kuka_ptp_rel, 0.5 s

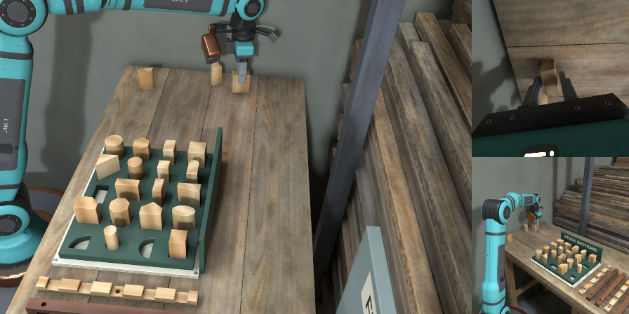R joints -27 12 91 0 77 -162, 701 327 53, 0 0 -100, 15 -99 0, 35. Camera 695 -863 791, 0 75 -67, 100 3 4

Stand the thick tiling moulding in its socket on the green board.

PTP_REL {A1 -0.05, A2 0.03, A3 0.15, A4 -0.03, A5 -0.08, A6 0.06}
GRIP(0.0)
